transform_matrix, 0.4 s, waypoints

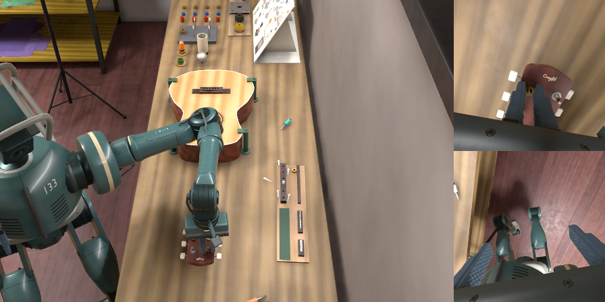R 323 -140 1132, 0 0 -100, 0 -100 0, 110. L 397 380 908, 0 0 -100, -39 -92 0, 13. Base. Camera 1218 15 2132, -64 34 -69, 48 88 -2
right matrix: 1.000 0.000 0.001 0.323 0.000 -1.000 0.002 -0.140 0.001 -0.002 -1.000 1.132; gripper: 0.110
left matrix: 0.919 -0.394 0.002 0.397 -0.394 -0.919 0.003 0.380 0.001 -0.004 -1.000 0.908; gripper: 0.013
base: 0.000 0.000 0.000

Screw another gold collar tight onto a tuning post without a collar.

right matrix: 1.000 0.000 0.000 0.324 0.000 -1.000 0.002 -0.140 0.000 -0.002 -1.000 1.132
left matrix: 0.602 -0.799 -0.003 0.397 -0.799 -0.602 0.000 0.381 -0.002 0.002 -1.000 0.905; gripper: 0.009
